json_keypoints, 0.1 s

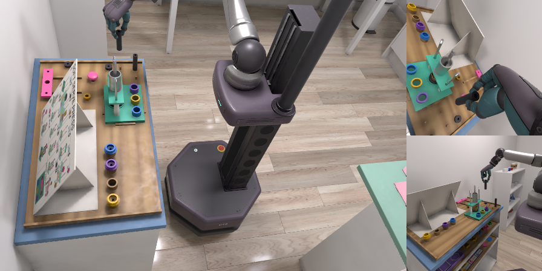R 501 -184 262, 0 -1 -100, 82 57 -1, 6, tips 15 31 124, 17 59 126, 6 44 63, -10 41 57, -22 42 51. Base. Camera 546 880 1116, -25 -55 -79, -97 19 17
{"arm": {"points": [501.4, -183.8, 381.8, 490.6, -191.9, 261.8, 511.7, -177.1, 261.7], "thumb": [15.0, 30.9, 124.3], "index": [16.7, 58.9, 125.6], "middle": [6.2, 44.4, 63.2], "ring": [-9.8, 41.3, 56.7], "little": [-21.7, 41.8, 51.3]}, "base": [0.0, 0.0, 0.000]}

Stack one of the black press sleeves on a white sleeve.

{"arm": {"points": [507.1, -133.0, 421.5, 498.7, -139.2, 301.5, 515.1, -127.7, 301.5], "thumb": [17.8, 46.9, 119.3], "index": [18.7, 43.3, 119.6], "middle": [6.1, 44.3, 63.2], "ring": [-10.4, 41.7, 56.3], "little": [-21.3, 41.7, 51.2]}, "base": [-0.1, 0.0, 0.000]}
